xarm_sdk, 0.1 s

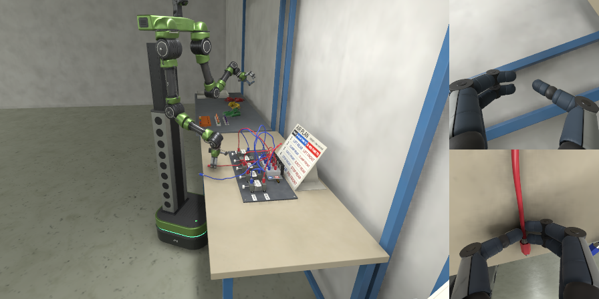R 357 -222 1, -9 -7 -99, 25 -97 4, 3, tips 0 -11 129, 12 9 131, -12 11 131. L 406 610 462, 97 -18 -16, -7 41 -91, 23, tips 0 21 130, 12 -20 130, -12 -20 131. Base. Camera 956 -1629 804, -32 86 -40, 94 35 0
right.set_servo_cartesian([356.6, -221.8, 1.3, 177.5, 5.9, 14.2])
right.set_gripper_position(23)
right.move_thumb(0.0, -10.7, 129.3)
right.move_index(11.5, 9.1, 131.4)
right.move_middle(-11.5, 10.6, 131.3)
left.set_servo_cartesian([406.4, 609.8, 462.1, -100.1, 22.7, -104.7])
left.set_gripper_position(158)
left.move_thumb(0.0, 20.8, 129.5)
left.move_index(11.5, -19.8, 130.4)
left.move_middle(-11.5, -19.7, 130.8)
base.move(0.0, 0.0, 0.0)

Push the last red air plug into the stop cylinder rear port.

right.set_servo_cartesian([356.2, -222.8, -1.9, 177.4, 6.0, 14.1])
right.set_gripper_position(4)
right.move_thumb(0.0, -7.7, 127.3)
right.move_index(11.5, 6.1, 129.4)
right.move_middle(-11.5, 4.6, 129.3)
left.set_servo_cartesian([406.8, 609.4, 462.3, -100.2, 22.7, -104.7])
left.set_gripper_position(160)
left.move_thumb(0.0, 21.5, 129.3)
left.move_index(11.5, -19.9, 130.4)
left.move_middle(-11.5, -19.9, 130.7)
base.move(0.0, 0.2, 0.0)
